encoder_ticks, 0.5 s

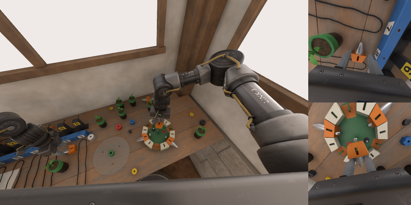R joints 92 6 -111 102 -69 -2 16, 455 -53 944, 0 0 -100, 20 98 0, 29. L joints 91 80 -123 113 -60 -12 -129, 327 519 891, 0 0 -100, 94 35 0, 50. Torso joints 829. Base. Head -3 50. Camera 127 -3 1520, 64 -3 -77, -5 -100 0
3090,2119,786,3204,1259,2021,2234,29,3079,2958,645,3339,1369,1907,577,50,829,0,0,2048,2018,2617

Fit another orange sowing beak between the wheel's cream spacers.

3090,2119,786,3203,1259,2022,2233,27,3056,2947,639,3326,1398,1898,570,50,829,0,0,2048,2018,2617
